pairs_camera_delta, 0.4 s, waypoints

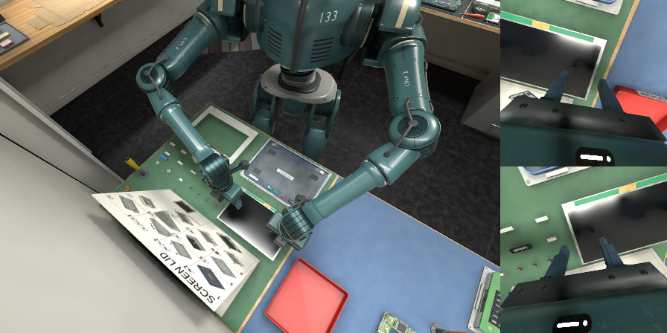R -63 114 779, 14 53 84, 77 47 -43, 56. L 97 214 720, -5 40 91, 80 56 -20, 56. Base. Camera 802, -4 -47 -88

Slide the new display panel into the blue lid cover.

R: position x=+6 y=+7 z=+9 rotation rx=-0.3 ry=-0.7 rz=-0.8 | L: position x=-2 y=+6 z=+8 rotation rx=-0.6 ry=+0.1 rz=+0.4 | base forward=+0 left=+0 turn_left=+0.0
